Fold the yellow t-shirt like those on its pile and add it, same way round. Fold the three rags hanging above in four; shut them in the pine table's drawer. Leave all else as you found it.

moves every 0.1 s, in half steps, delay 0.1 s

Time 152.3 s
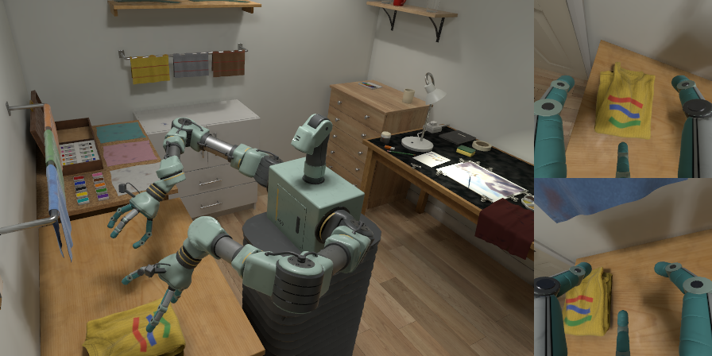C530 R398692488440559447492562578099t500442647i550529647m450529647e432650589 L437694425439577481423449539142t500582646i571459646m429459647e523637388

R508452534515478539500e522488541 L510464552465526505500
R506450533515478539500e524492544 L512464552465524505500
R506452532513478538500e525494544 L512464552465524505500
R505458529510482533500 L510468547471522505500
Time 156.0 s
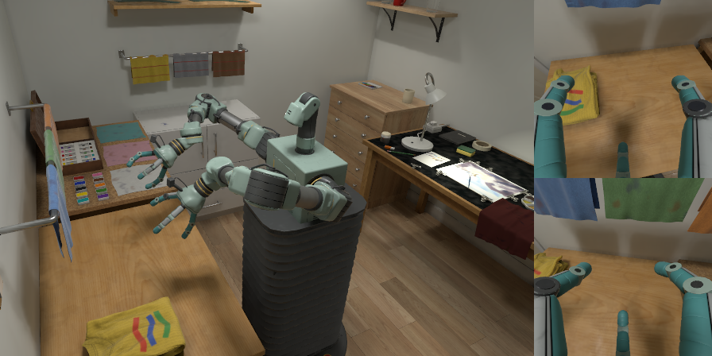C530 R395680554429545446465544583099t500442647i550529647m450529647e442649657 L431686493429567478442462572142t500582646i571459646m429459647e508624450

hold
hold
hold
hold
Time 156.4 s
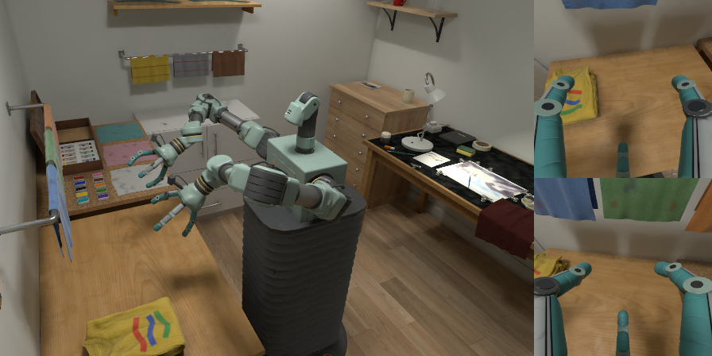C530 R395680556428544446465545582099t500442647i550529647m450529647e442649657 L431685495429567478442463573142t500582646i571459646m429459647e508624450

hold
hold
hold
R503500499 L503500499
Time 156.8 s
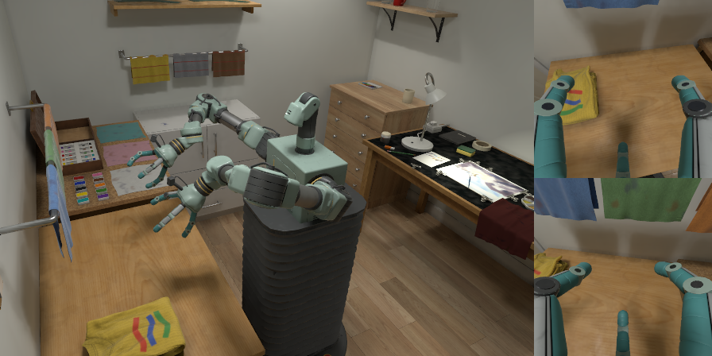C530 R395680555428544446465545582099t500442647i550529647m450529647e442649657 L431686495429567478442463573142t500582646i571459646m429459647e508624450

R503510499e497512497 L503510497e499518497
R503526497e497530497 L503528497e499534497
R503546499e497548497 L503548499e496552499
R503562499e497560497 L503562499e494562500
